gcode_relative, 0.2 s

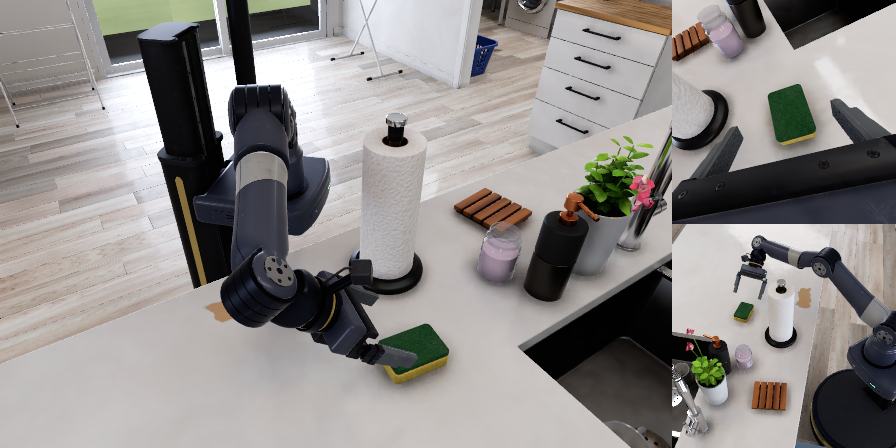R 419 -519 94, 63 45 -64, 58 -81 0, 110. Camera 459 -976 626, -19 77 -61, 97 24 -1

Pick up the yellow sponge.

G91 G1 X3.8 Y-2.9 Z-2.2 A0.0 B0.1 C1.0 S110.0
